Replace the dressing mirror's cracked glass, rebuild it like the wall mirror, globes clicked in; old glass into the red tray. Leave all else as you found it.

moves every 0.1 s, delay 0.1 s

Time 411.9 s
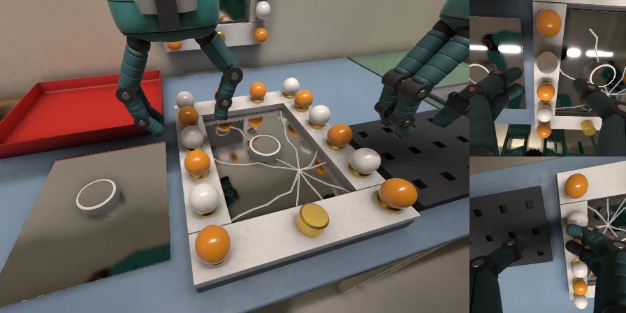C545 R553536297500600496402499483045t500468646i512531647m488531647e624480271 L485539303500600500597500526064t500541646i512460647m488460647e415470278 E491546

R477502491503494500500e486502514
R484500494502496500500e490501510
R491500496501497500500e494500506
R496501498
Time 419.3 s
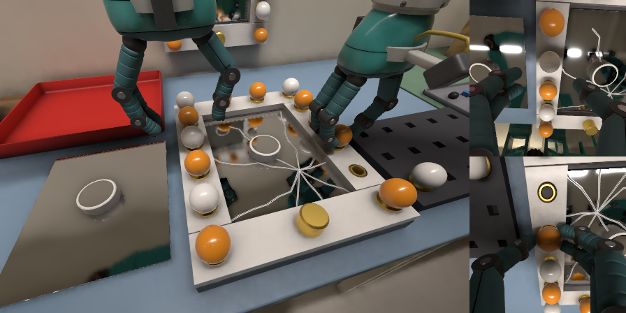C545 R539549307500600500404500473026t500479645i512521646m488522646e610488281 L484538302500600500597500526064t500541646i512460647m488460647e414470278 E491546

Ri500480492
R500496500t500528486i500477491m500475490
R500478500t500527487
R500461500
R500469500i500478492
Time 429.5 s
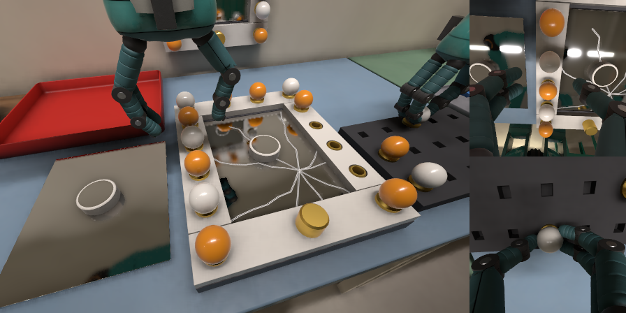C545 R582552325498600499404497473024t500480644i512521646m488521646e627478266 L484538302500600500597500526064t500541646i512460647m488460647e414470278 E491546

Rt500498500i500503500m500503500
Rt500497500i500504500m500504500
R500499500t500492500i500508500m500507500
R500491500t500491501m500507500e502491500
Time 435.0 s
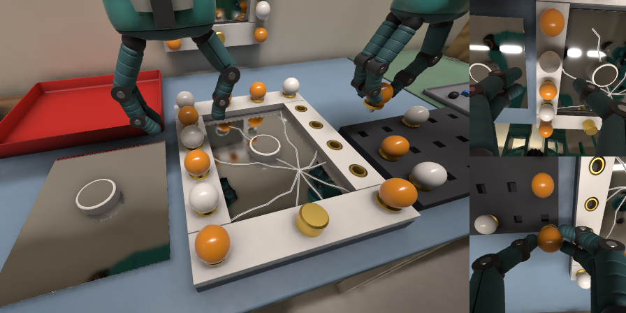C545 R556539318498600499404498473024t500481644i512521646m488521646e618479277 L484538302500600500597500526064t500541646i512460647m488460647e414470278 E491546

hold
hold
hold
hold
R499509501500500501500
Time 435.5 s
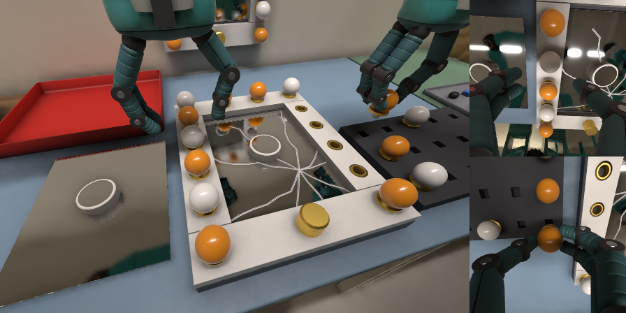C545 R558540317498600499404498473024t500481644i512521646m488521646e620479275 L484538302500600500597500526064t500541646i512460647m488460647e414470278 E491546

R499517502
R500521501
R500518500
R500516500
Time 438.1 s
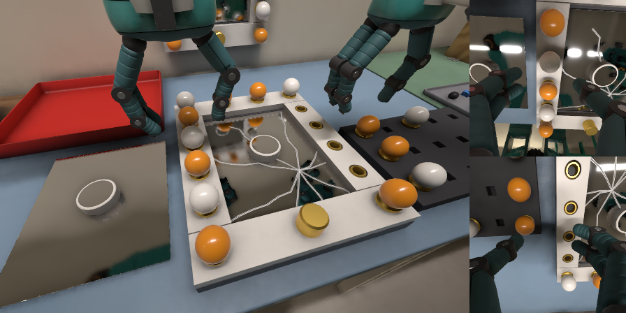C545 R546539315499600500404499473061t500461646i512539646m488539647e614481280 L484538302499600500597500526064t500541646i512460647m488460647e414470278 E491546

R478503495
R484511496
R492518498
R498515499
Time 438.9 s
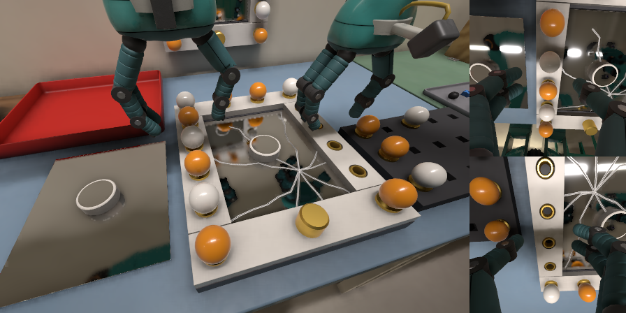C545 R537545313500600500404500474061t500461646i512539646m488539647e607487284 L484538302500600500597500526064t500541646i512460647m488460647e414470278 E491546

R500511500
R500521500t500502500i500497500m500497500
R500523500500500499500t500507499i500495500m500495500
R500518500t500503500i500497500m500497500
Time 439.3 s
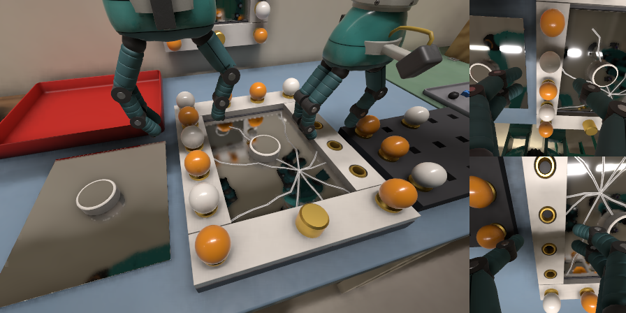C545 R537551313500600500404500474060t500461646i512538646m488538647e606489284 L484538302500600500597500526064t500541646i512460647m488460647e414470278 E491546

R500510500501500500500t500510500i500490500m500490500
Rm500492500
Rt500511498i500492499m500491499
Rt500521493i500485496m500484496
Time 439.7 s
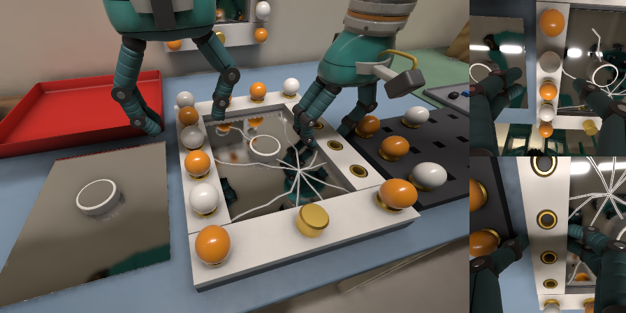C545 R537554313500600501404501473045t500469646i512531647m488531647e606492283 L484538302500600500597500526064t500541646i512460647m488460647e414470278 E491546

Rt500532486i500476493m500476492
R500499500t500530487
R500490500t500531487i500474492m500474491
R501480500 L502500500
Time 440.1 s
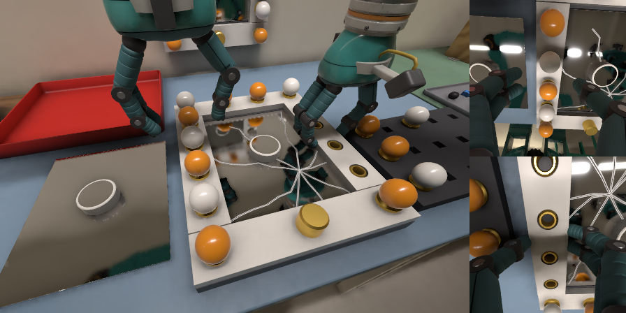C545 R537554313500600500404501474042t500472644i512530646m488530646e606492283 L484538302500600500597500526064t500541646i512460647m488460647e414470278 E491546

R506470501 L509500501
R514467503 L518500503
R529473505 L531500505
R540484506 L541501506
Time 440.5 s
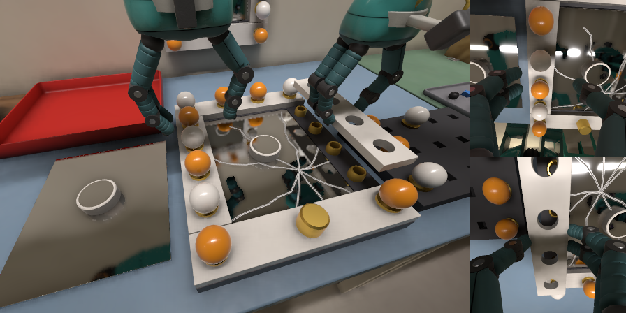C545 R542541314500600501404501474042t500472645i512530646m488530646e609486283 L490538303500600500597500526064t500541646i512460647m488460647e418470279 E491546

R547493507 L546503506
R546498507 L543505506
R537500506 L532509505
R526500504 L520511503
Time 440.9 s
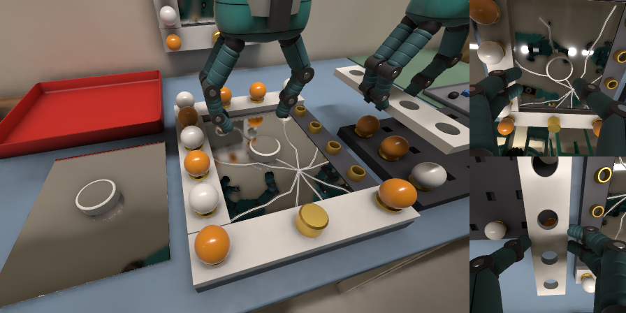C545 R561539317500600501404500474042t500472645i512530646m488530646e621478274 L508540306499600500597501526064t500541646i512460647m488460647e436472283 E491546

R513500502 L509508502
hold
hold
hold
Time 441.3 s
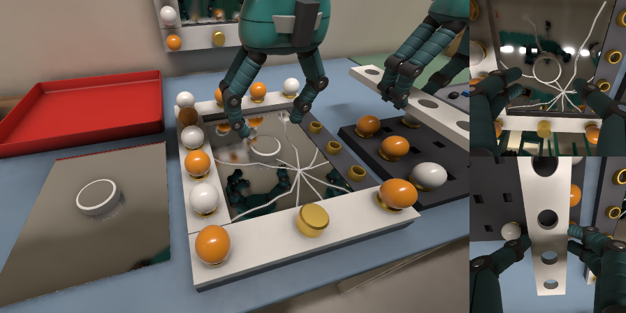C545 R566539317500600501404500474042t500472645i512530646m488530646e625476270 L512543307499600500597501526064t500541646i512460647m488460647e442474283 E491546

hold
L500515500
L499529500t500497500i500503500m500503500
L499529499t500492499i500506500m500506500
L500518500t500497500i500503500m500503500
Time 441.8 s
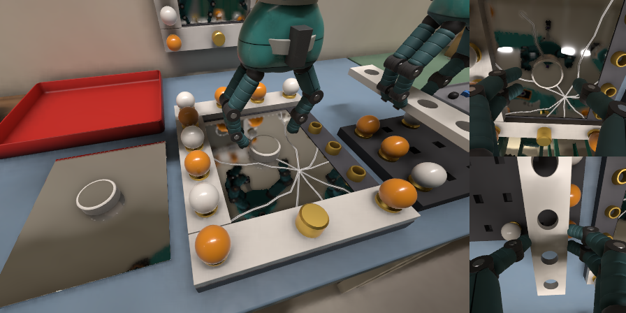C545 R566539317500600501404501474042t500472645i512530646m488530646e624476271 L511549306499600500597501526063t500541646i512460647m488460647e442477283 E491546

L500510500t500491500i500510500m500510500
L500504500t500492500
L500501500t500489498i500508499m500508499
Lt500499500i500503500m500503500
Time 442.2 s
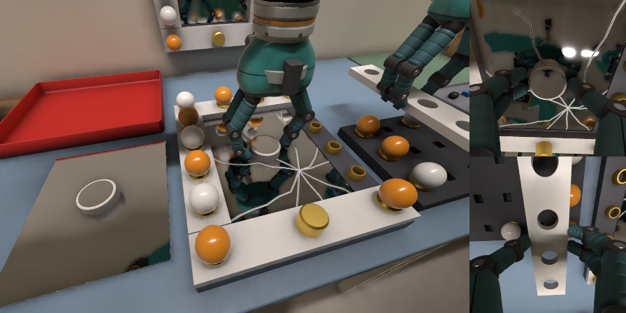C545 R566539317500600501404501474042t500472645i512530646m488530646e624476271 L511554306499600500597500526047t500532646i512469647m488469647e443480282 E491546

Lt500497500i500502500m500502500
Lt500485496i500511497m500512497
L499498500501500497500t500472490i500520494m500521494
L499495500502500494500t500467486i500525492m500525492
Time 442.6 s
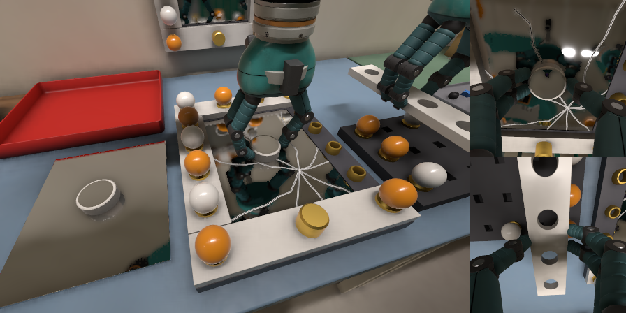C545 R566539317500600501404501474042t500472645i512530646m488530646e624476271 L511554306500600500597500526041t500530645i512472646m488472646e443480282 E491546

L500493500502500492500
L503492501502500492500i500525492m500525492
L505493502502500494500
L506493502501500495500
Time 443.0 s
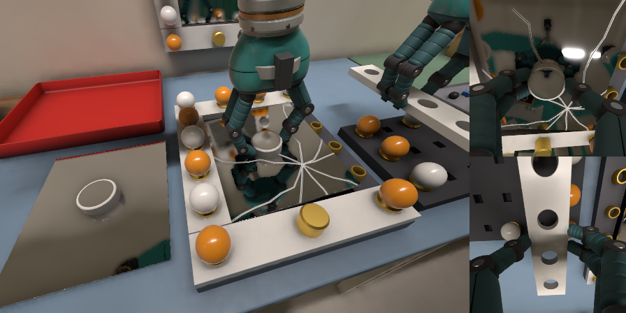C545 R566539317500600501404501474042t500472645i512530646m488530646e625476271 L512552307510599503596489525039t500528645i512472646m488472646e437481282 E491546

L505487501
L501476500
L493466503500500501500
L483463507
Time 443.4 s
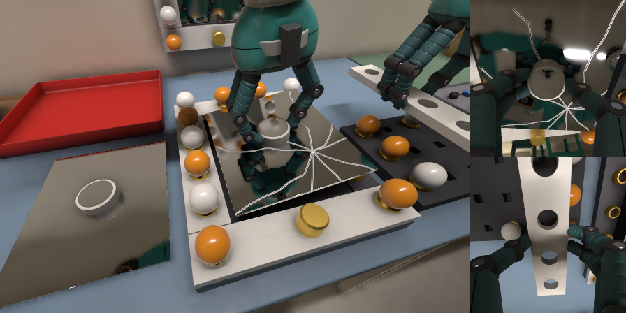C545 R566539317500600501404501474042t500472645i512530646m488530646e624476271 L513545307513599504596486525039t500528645i512472646m488472646e435478282 E491546

R500500500 L469471513500500502500
L457482518
L451491520499500502500
L450496521499500502500
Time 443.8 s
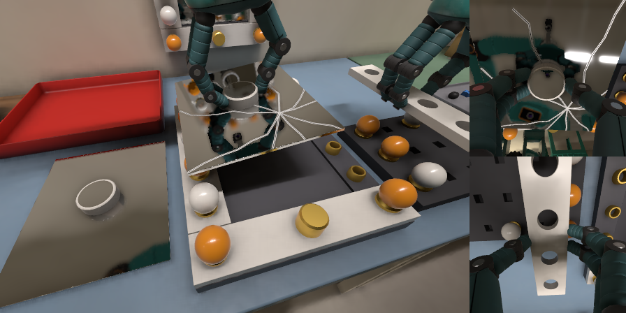C545 R566539317500600501404500474042t500472645i512530646m488530646e624476271 L499534313511599504596488525039t500528645i512472646m488472646e426471282 E491546

L451499521499500502500
L451500521499500502500
L450499521499500502500
L450499521500500502500
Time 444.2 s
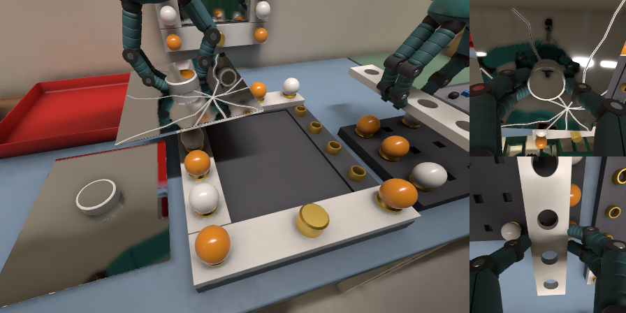C545 R566539317500600501404500474042t500472645i512530646m488530646e624476271 L477534322508600502596491526039t500528645i512472646m488472646e413470278 E491546

Rt500530488m500473491 L450499521500500503500
L451499520
L450499521500500502500
L450500521500500502500
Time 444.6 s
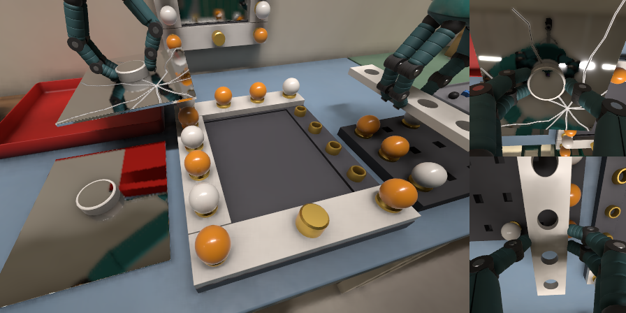C545 R566539317500600501404501474042t500472645i512530646m488530646e624476271 L456534331505600502596494526039t500528645i512472646m488472646e405468274 E491546

L451501521499500502500
L452503520499500502500
L456513518500500502500
L461524516500500503500
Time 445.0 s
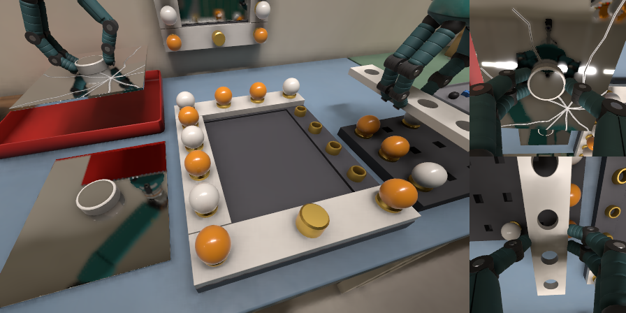C545 R566539317500600501404501474042t500472645i512530646m488530646e624476271 L435535340503600500597497526039t500528645i512472646m488472646e402468272 E491546

L475528510
L490523505
L498513501
hold
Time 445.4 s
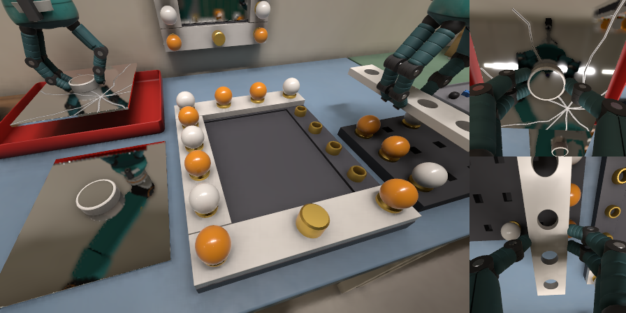C545 R566539317500600501404501474042t500472645i512530646m488530646e624476271 L426546344501600500597499525039t500528645i512472646m488472646e405474273 E491546

hold
L501499500500500501500
hold
L500500500
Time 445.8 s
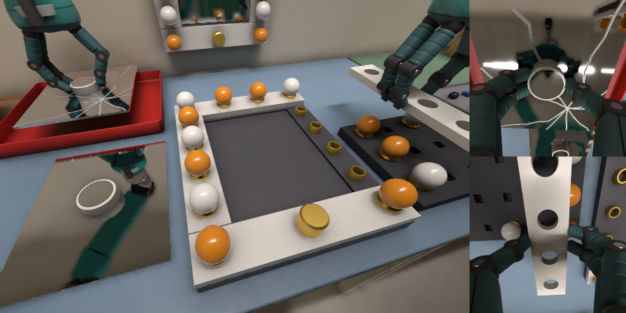C545 R566539317500600501404501474042t500472645i512530646m488530646e624476271 L426547344500600500597500525039t500528645i512472646m488472646e405474273 E491546

L499509499
L498519499500501501500
L498522499
L499518500
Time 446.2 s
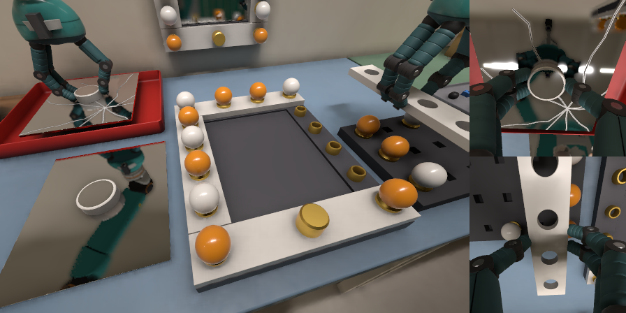C545 R566539317500600501404501474042t500472645i512530646m488530646e624476271 L425552344499600500597501524039t500528645i512472646m488472646e406477273 E491546

L500512500
L501508500
hold
hold
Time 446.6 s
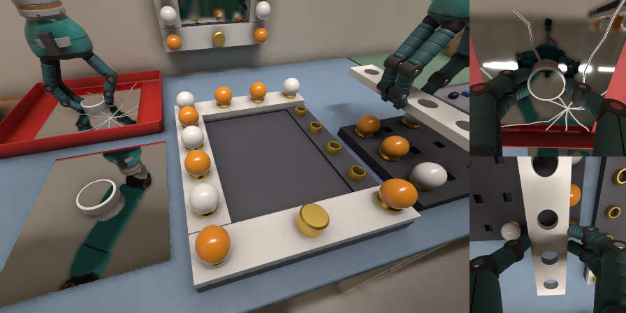C545 R566539317500600501404501474042t500472645i512530646m488530646e624476271 L425557344499600500597501525039t500528645i512472646m488472646e408480274 E491546

hold
Lt500484495i500513497m500514497
Lt500501500i500501500m500501500
Lt500502500i500499500m500499500
L500500500t500502500i500497500m500497500
Lt500502500i500496500m500496500
L500498500t500507500i500492500m500492500
L500490500t500510500i500490500m500491500
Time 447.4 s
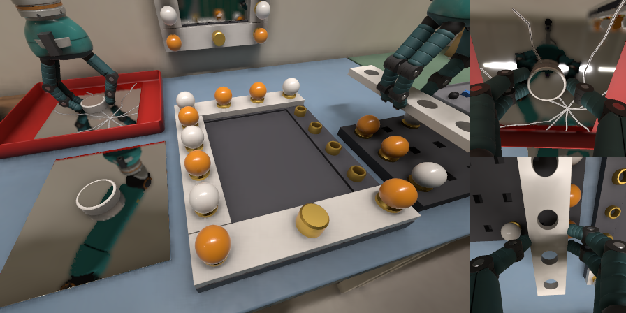C545 R566539317500600500404501474042t500472645i512530646m488530646e624476271 L425557344499600500597501524045t500531645i512469646m488469647e408480274 E491546

Rt500529489i500473491 L500479499i500492500
L503468494i500496500
L507462486
L514466473
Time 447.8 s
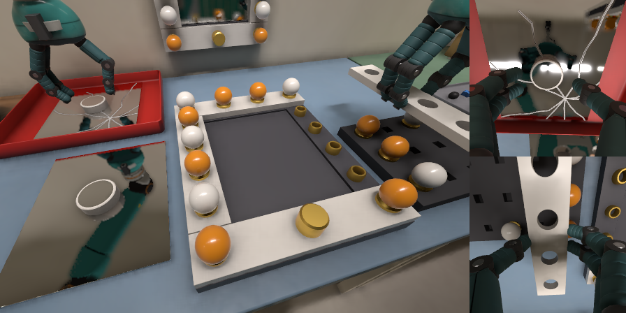C545 R566539317500600501404501474042t500472645i512530646m488530646e624476271 L425549343499600500597501525063t500541645i512461646m488461647e404476273 E491546

L520477460
R500500500 L524489453
L525496450
L525500450e483494486
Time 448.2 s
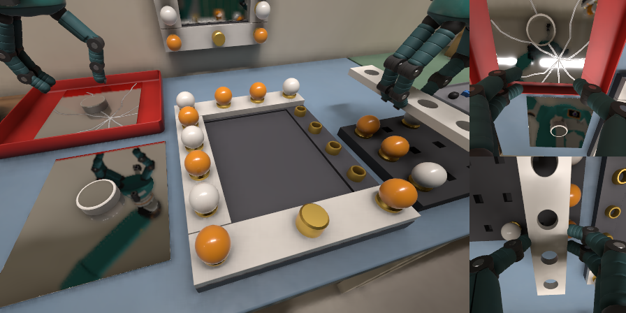C545 R566539317500600501404501474042t500471645i512530646m488530646e624476271 L433539328499600501597501525064t500541645i512460646m488460647e393469266 E491546

L526500451499499499500
L526501450
L525503450
L524511453
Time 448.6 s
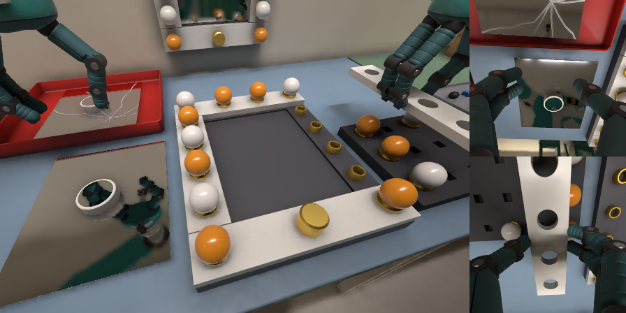C545 R566539318500600501404500474042t500471645i512530646m488530646e624476271 L444538306499600501597500525064t500541645i512460646m488460647e387467260 E491546

L522518458
L516523471
L508523487
L502515496
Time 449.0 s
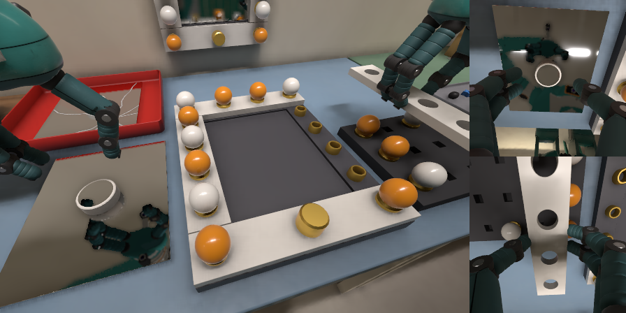C545 R566539318500600501404501474042t500471645i512530646m488530646e624476271 L453545289499600500597500525064t500541645i512460646m488460647e386471259 E491546

L500505499
hold
hold
L501504498500499500500
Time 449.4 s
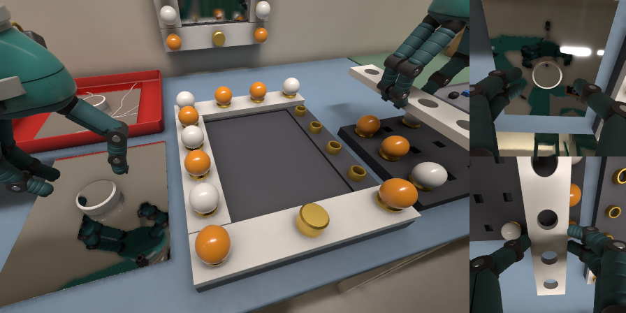C545 R566539318500600501404501474042t500471645i512530646m488530646e624476271 L453549288500600500597500525064t500541645i512460646m488460647e387474259 E491546

L501509496
L501513496
L500514499t500497500i500503500m500503500
L500515500t500492500i500506500m500506500
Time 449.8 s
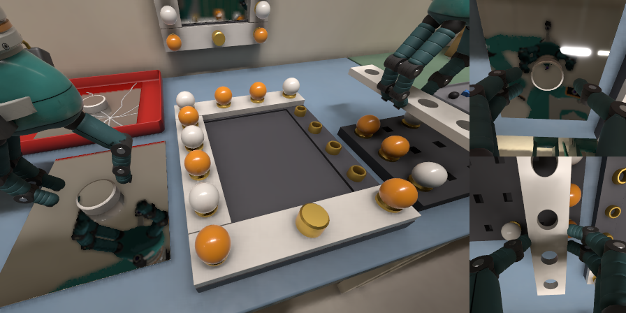C545 R566539318500600501404501474042t500471645i512530646m488530646e624476271 L454553287500600500597500526064t500541645i512460646m488460647e387476259 E491546

L500515500t500497500i500503500m500503500
L500510500t500491500i500510500m500510500
L500504500t500489500i500512500m500512500
Lt500490499i500507499m500508499
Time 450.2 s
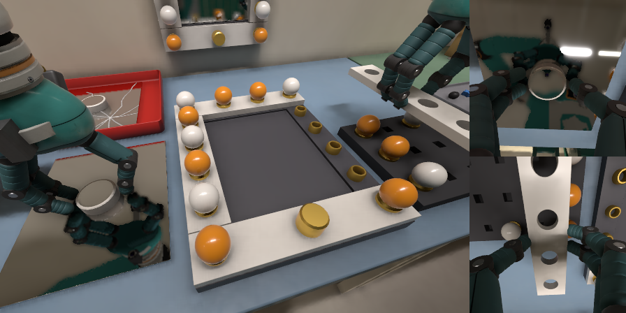C545 R566539318500600501404501474042t500471645i512530646m488530646e624476271 L454558287500600500597500526050t500534645i512467647m488467647e387479259 E491546

Lt500501500i500502500m500502500
Lt500491498i500507498m500507498
L500498500t500479494i500517496m500517496
L500489500t500467487i500525492m500525492e500490502
L501478500
